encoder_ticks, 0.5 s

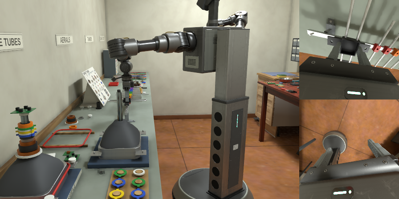R joints 136 53 -128 132 -73 19 156, 397 -358 313, 0 -1 -100, 11 -99 1, 110. L joints 66 83 -80 127 -80 -11 10, 315 485 126, 0 1 -100, 84 -55 -1, 49. Torso joints 758. Base. Camera -1158 1313 516, 80 -55 -23, -57 -82 -2
3593,2645,588,3547,1218,2269,3828,110,2797,2991,1132,3489,1134,1922,2157,49,758,0,0,2048

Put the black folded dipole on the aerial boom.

3593,2646,588,3547,1218,2269,3828,110,2781,2988,1124,3481,1153,1907,2143,39,758,0,0,2048
